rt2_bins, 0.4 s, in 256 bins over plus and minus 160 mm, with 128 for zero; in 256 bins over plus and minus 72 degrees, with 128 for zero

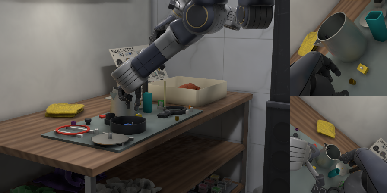R 434 -155 310, 0 0 -100, 100 0 0, 96, tips 15 -12 123, 21 106 124, 4 106 125, -13 107 122, -28 104 102. L 543 -85 72, 0 0 -100, -96 29 0, 20, tips 15 -23 124, 16 -71 125, 6 -43 74, -10 -40 66, -22 -39 59. Base. Camera -445 1311 456, 54 -82 -20, -83 -55 -1

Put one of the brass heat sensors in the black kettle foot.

0 128 128 128 128 128 128 0 128 128 128 128 128 128 128 128 128 128 128 128 128 128 128 132 120 110 128 128 127 202 128 128 128 128 128 128 128 128 128 128 128 128 128 128 128 128 128 128
